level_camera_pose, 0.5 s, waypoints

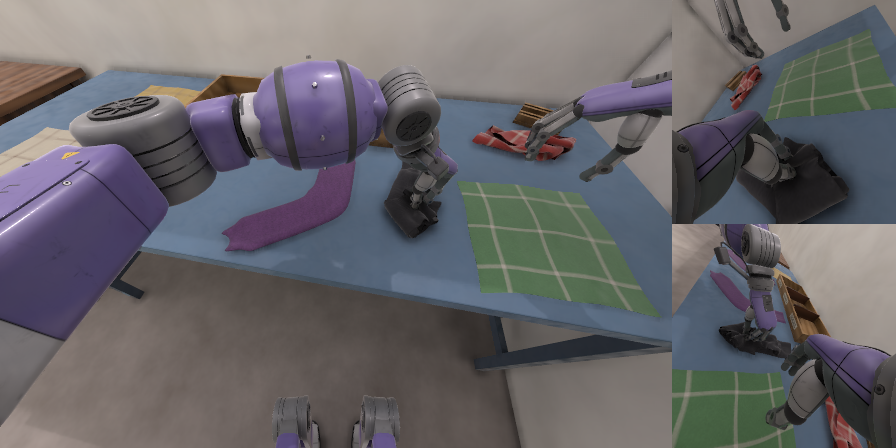R 359 231 290, 0 100 0, -75 0 66, 62, tips 15 9 124, 21 86 125, 4 86 125, -13 86 121. L 173 342 307, -6 100 -4, -89 -7 -44, 2, tips 16 -34 126, 22 -51 126, 4 -51 126, -13 -47 121. Base. Head 0 54. Camera 373, 0 81 59, 100 0 0
R590558322500600500425500566062t500500500i500500500m500500500r500500500 L543586327494600496411493456002t500500500i500500500m500500500r500500500 B500500500 E500500

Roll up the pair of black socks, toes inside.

Ri499500500r500501500 L542582326496600498411495456000t502475491i497514494m500508496
